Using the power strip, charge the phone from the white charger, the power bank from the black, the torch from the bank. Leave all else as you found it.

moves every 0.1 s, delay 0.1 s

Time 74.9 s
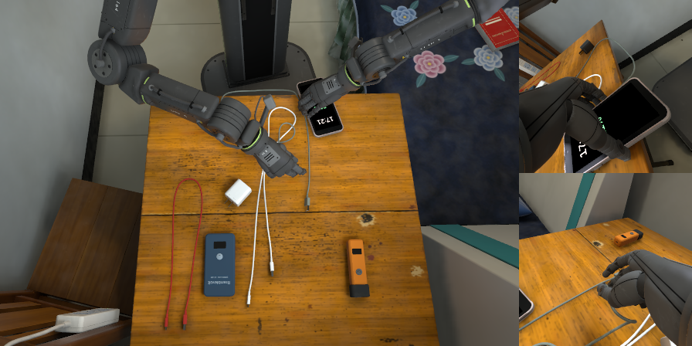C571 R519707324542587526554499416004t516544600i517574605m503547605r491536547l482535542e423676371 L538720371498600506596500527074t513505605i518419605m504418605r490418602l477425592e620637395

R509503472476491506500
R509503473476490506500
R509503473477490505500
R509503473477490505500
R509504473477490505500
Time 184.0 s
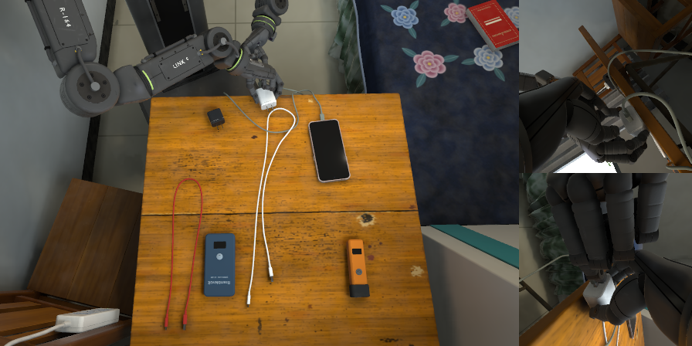C571 R505720375520585452593499536035t510512604i516561605m502560605r491536547l481535542e420658342 L500714387532513406595500533010t512477605i513445605m505463563r491466556l482467550e512675502

L500508501t500497500i500501500m501500500
L500510502t501489497i501509497m500500499
L500511502t503480491i504519491m500500498r500500498l501499498
L500511502t500504501i500497501m500500501r500500501l501500500
L499510502m500500501r500500501l500500501
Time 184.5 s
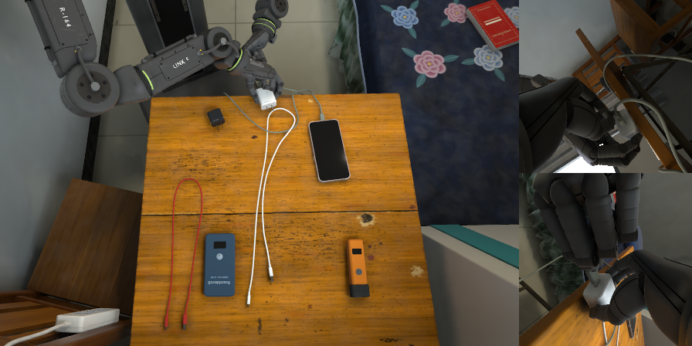C571 R505720375520585452593499536035t510512604i516561605m502560605r491536547l481535542e420658342 L500717388532513406595500533000t513464602i514456602m505463561r492466555l482467549e510676502

L499508502i499492503
hold
Rt512550475
L500500500t500501500
hold
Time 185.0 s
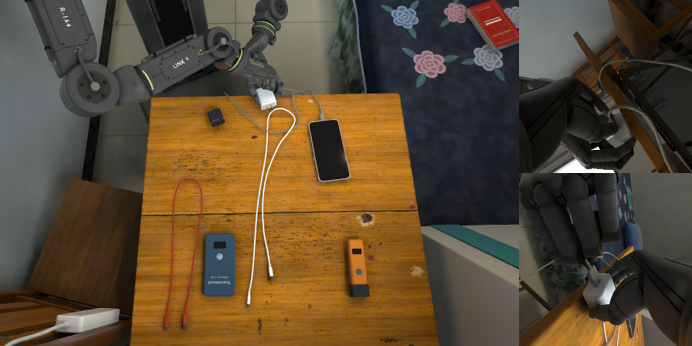C571 R505720375520585452593499536035t511512604i516561605m502560605r491536547l481535542e420658342 L500720388532513406595500533005t513473604i513448606m505463562r492466556l482467550e509676501

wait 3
L500500500
hold
hold
Lt500495500i500505500
hold
Lt500495500i501506500
Lt500495500i500501500
